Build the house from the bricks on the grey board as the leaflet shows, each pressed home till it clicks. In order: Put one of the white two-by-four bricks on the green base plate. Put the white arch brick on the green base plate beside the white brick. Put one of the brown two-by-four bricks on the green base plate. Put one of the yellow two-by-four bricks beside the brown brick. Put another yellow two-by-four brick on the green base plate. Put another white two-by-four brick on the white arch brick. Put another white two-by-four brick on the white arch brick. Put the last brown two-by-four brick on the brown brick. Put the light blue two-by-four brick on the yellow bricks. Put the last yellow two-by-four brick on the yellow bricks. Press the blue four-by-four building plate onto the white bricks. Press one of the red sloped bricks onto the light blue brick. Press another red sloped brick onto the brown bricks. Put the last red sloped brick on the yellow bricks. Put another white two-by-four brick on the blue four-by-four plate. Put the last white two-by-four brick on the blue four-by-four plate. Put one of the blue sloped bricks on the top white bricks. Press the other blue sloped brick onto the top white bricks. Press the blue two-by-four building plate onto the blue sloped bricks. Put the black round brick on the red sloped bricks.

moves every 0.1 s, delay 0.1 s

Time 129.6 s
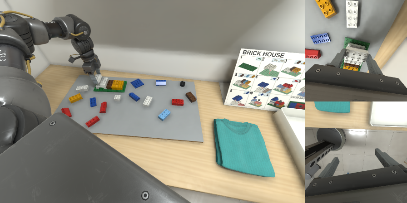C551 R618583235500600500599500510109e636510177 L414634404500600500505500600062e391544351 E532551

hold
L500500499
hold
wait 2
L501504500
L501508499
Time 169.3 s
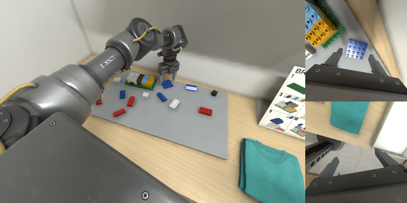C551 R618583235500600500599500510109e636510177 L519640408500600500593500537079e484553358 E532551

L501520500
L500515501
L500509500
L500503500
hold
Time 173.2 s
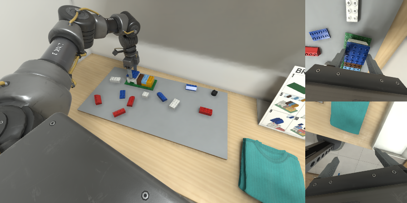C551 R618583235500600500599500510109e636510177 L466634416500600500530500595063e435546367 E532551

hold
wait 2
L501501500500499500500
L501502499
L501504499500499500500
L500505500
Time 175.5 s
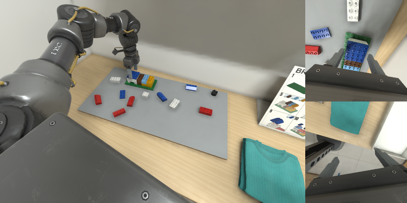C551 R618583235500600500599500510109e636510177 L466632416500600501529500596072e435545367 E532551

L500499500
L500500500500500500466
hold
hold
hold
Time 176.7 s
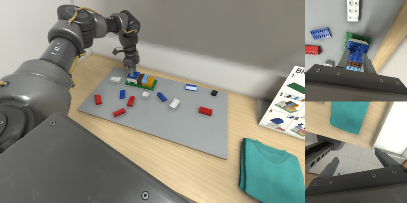C551 R618583235500600500599500510109e636510177 L466633416500600501529499596038e435546367 E532551

L500519500
L500518500
L500511500
L499505500
L500504500
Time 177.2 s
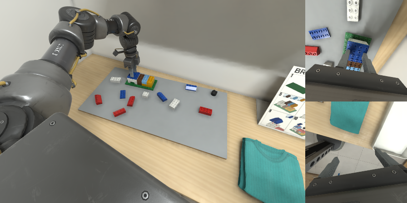C551 R618583236500600500599500510109e636510178 L466633417500600502529498596038e435546368 E532551

L500503500
hold
hold
hold
L500513500
L500521500
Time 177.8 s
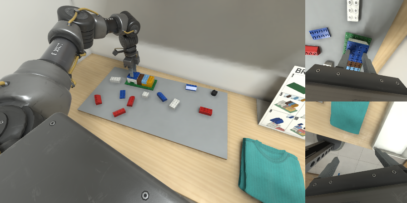C551 R618583235500600500599500510109e636510177 L466633417500600501529499596037e435546367 E532551

L500523500
L500521500
L500512500e501500500
L500504500
L500502500
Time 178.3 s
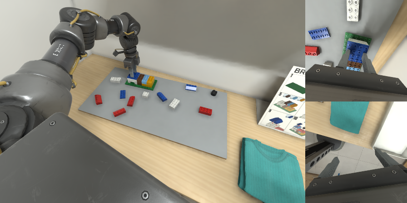C551 R618583236500600500599500510109e636510178 L466634417500600502529499596037e435546368 E532551

hold
L500502500
hold
hold
L499496495499504500500
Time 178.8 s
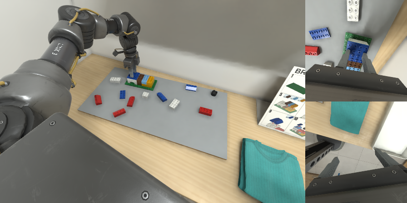C551 R618583235500600500599500510109e636510177 L466634416500600501529499596037e435546367 E532551

L498490489499508500500
L494490476500512500500
L490495462500514500540
L488501452500515500540
L487504449499514500540
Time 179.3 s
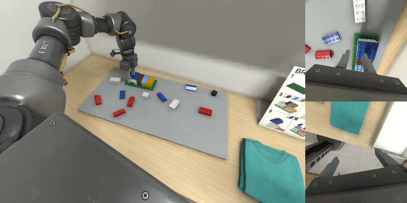C551 R618583235500600500599500510109e636510177 L463632402500600501548499588044e420543364 E532551

L487506448499514500535
L488506447499515500500e466501488
L488506447499515500500e469500488
L488506446499515500500
L487506446499515500500
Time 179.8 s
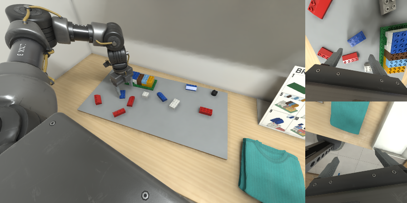C551 R618583235500600500599500510109e636510177 L457634376499600501568500573079e404543358 E532551

L487506449499514500500
L489507454499514499500
L491507461499515500500
L494509472499514500500
L496510482499511500500
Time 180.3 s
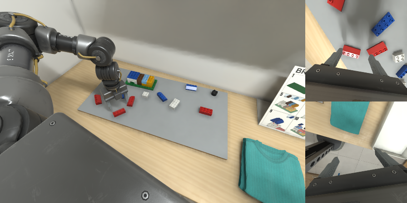C551 R618583235500600500599500510109e636510177 L452637355500600500584500554079e396546354 E532551

L498509492500507500500
L499506498
hold
L500501500
hold
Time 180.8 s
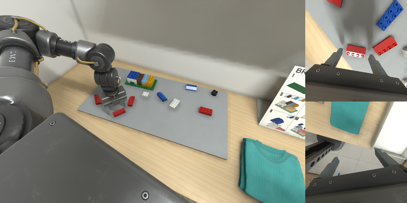C551 R618583235500600500599500510109e636510177 L451640353500600500588500548079e396548354 E532551

hold
L501503498500499500500
L502506496500498500500
L502510496e505502503
L500513498e503504502
L500509500e501503501
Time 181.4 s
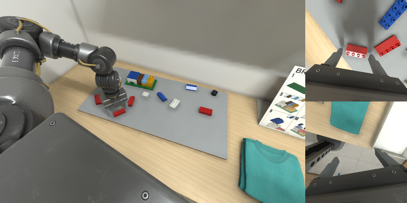C551 R618583235500600500599500510109e636510177 L452644352500600500587500550079e398549355 E532551

Le500501500
hold
L500500499500500500460
L500500500500500500460
L500500500500500500460
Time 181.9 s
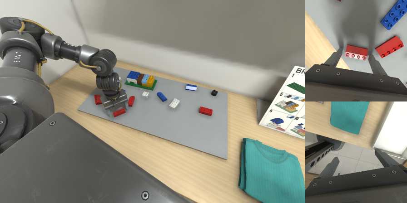C551 R618583235500600500599500510109e636510177 L452645352500600500587500550074e398549355 E532551

L500500500500500500460
L500500500500500500460
L500500500500500500490
L500500500500500500490
L500500500500500500490
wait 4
L500490500
L501480502500501500500
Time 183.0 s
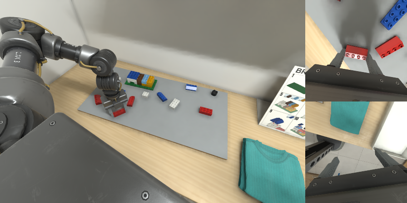C551 R618583235500600500599500510109e636510177 L452643352500600500587500550062e397549355 E532551

L507475513500506500500
L513478526499511500500
L520483539500514500500
L524489547500515500500e526489512
L526492550500515500500e532489514
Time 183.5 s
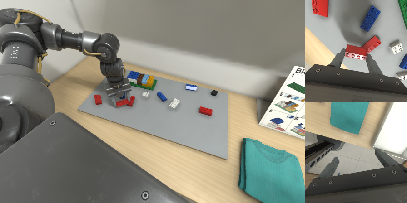C551 R618583235500600500599500510109e636510177 L459634366500600499594500534062e403543358 E532551

L526493551500515500500
L525493551501516500500
L525493551501516500500
L525493551501515500500
L525493550501515500500
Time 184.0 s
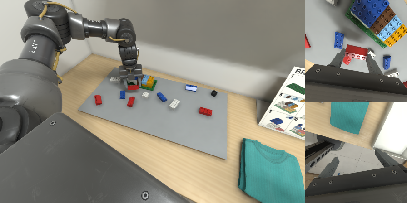C551 R618584235500600500599500510109e636510177 L472631391500600499600500507062e422541364 E532551

L523494547501515500500e548495507
L521495542501515500500e549496505
L517497535501515500500
L514499528501515500500
L509504518500514500500
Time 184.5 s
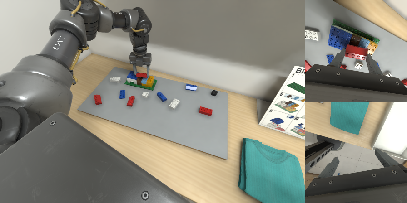C551 R618583235500600500599500510109e636510177 L481628411500600499598500481062e444539366 E532551

L505507511500512500500
L501507505500507500500
L500505501501503500500
hold
hold
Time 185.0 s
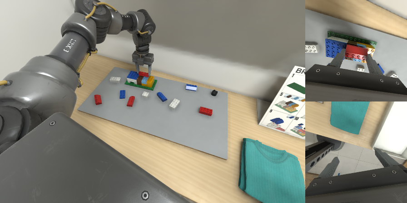C551 R618583235500600500599500510109e636510177 L483631414500600500595500470062e449541367 E532551

hold
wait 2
L499502501
L499503501
L499505501
L499505500
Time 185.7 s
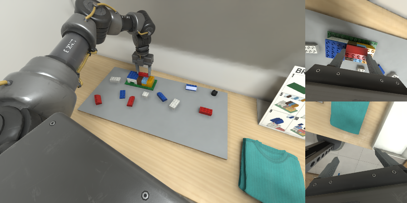C551 R618583235500600500599500510109e636510177 L483632414500600500595500470062e449541367 E532551

L499503500
L498501500
hold
hold
L500503500
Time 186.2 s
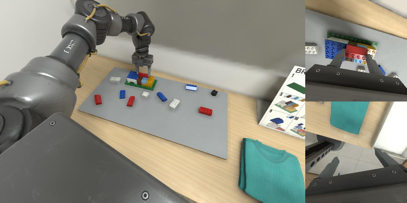C551 R618583235500600500599500510109e636510177 L482632414500600500595500470062e448542367 E532551

L500504500
L500504500
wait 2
L500502500
L500500500499501500510
L500499500
hold
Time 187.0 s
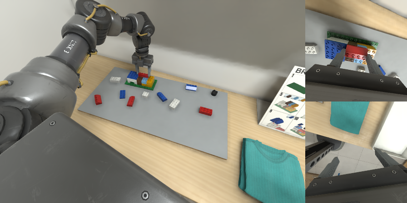C551 R618583235500600500599500510109e636510177 L482633414500600500595500470062e449542367 E532551

L500499500500500500500
L500498500
L500493500
L500489500
L500490500
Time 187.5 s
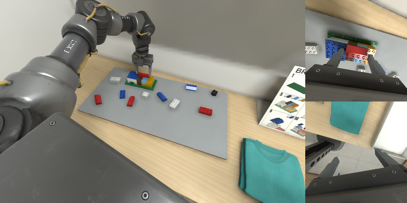C551 R618583235500600500599500510109e636510177 L482631414500600500595500470072e449541366 E532551

L500494500
L500497500
hold
hold
L500500500500500500466
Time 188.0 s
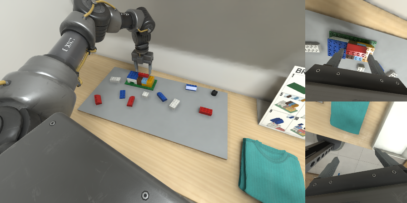C551 R618583235500600500599500510109e636510177 L482629414500600500595500470072e449540366 E532551

hold
hold
hold
hold
hold
L500502499
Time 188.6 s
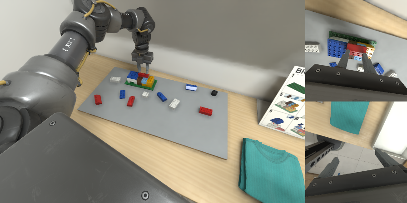C551 R618583235500600500599500510109e636510177 L482629414500600500595500470038e449540366 E532551

L500505499
L500511500
L500517501
L500520501
L500519501
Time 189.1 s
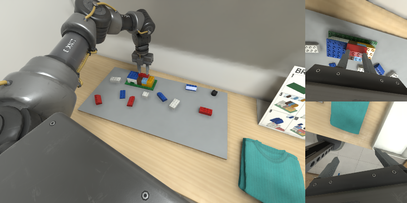C551 R618583236500600500599500510109e636510178 L482631415500600500595500470038e449542368 E532551

L500514501
L500506501
L500502501
L500501501
hold
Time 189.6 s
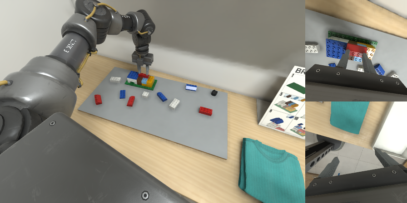C551 R618583235500600500599500510109e636510177 L482631414500600499595500470038e449541367 E532551

hold
hold
L500497500500505500500
L499493498500511500500
L497491491500516500500
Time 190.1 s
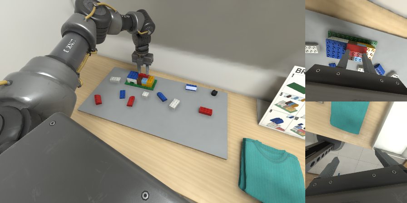C551 R618583235500600500599500510109e636510177 L482630414500600499594500466038e448540366 E532551

L494494483500518500540
L491498478500519500500
L490502475500520499500
L490505475500520500500
L490506475500520500500
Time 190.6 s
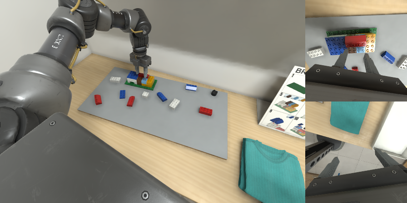C551 R618583235500600500599500510109e636510177 L479629405500600500578500438062e436536366 E532551

L491505475500519500500
L490505475499519500500e476502497
L490505475499519500500
L490506475499519500500
L491506476500519500500
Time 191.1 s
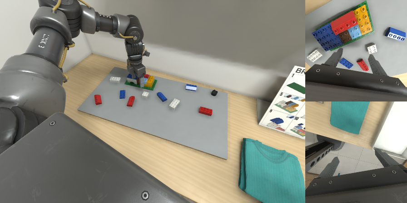C551 R618583235500600500599500510109e636510177 L474631392499600500553500415078e426536364 E532551

L491505476500519500500
L491505475500520500500
L490506475499520500500
L490507475499519500500
L490508475499519500500e484509497
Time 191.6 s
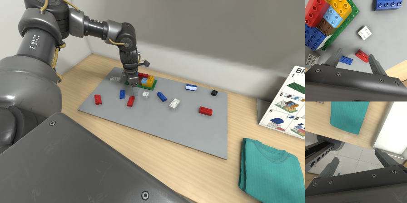C551 R618583235500600500599500510109e636510177 L469634380500600500521500402078e418536363 E532551

L492508479500519500500e487511498
L493509483500519500500e490508498
L496509490500518500500
L498508495500515500500
L500505498500510500500
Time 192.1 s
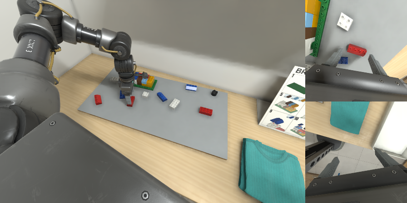C551 R618583235500600500599500510109e636510177 L466638372500600500489500401078e414540362 E532551

L500504499
hold
hold
hold
L501505500
L502510500e502510502
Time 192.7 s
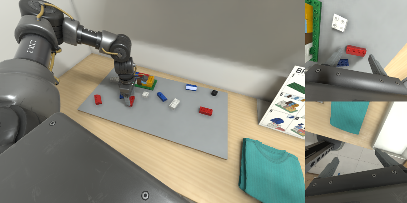C551 R618583235500600500599500510109e636510177 L466640371500600500483500401078e414541362 E532551

L501512500e500514501
L500510501e500511501
Le499507500
L500501500
hold
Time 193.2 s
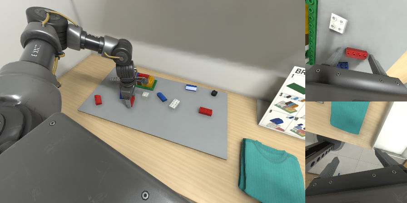C551 R618583235500600500599500510109e636510177 L467645371500600500483500401078e415546362 E532551

L500499500500500500460
L500500500500500500460
L500500500500500500460
L500500500500500500460
L500500500500500500490
